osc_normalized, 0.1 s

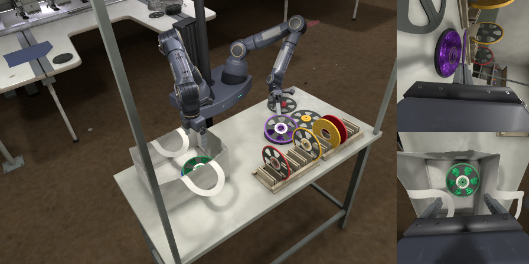R 433 -494 207, 0 0 -100, 100 -7 0, 103. L 481 22 48, 65 -68 -34, 23 -25 94, 2. Base. Camera 1232 -1085 1051, -62 47 -63, 67 73 -11

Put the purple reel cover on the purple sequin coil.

[0.000, 0.000, 0.000, 0.000, 0.000, 0.000, -0.87, 0.000, 0.001, -0.007, 0.000, 0.000, 0.000, 0.23, 0.000, 0.000, 0.000]
